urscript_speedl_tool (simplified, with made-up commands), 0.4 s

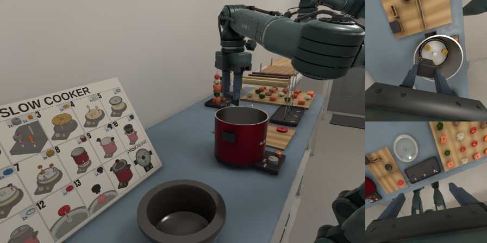R 475 112 967, 0 100 0, 70 0 71, 110. L 138 194 670, 0 100 0, 43 0 -90, 41. Base. Camera 399, -2 38 92, 100 4 0

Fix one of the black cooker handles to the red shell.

right: speedl(in_tool([0.000, 0.000, 0.000, 0.00, 0.00, 0.00]), a=5)
right: rq_move(0)
left: speedl(in_tool([-0.124, 0.147, 0.022, 0.00, 0.01, -1.07]), a=5)
left: rq_move(183)
set_base([0.000, 0.000, 0.000])
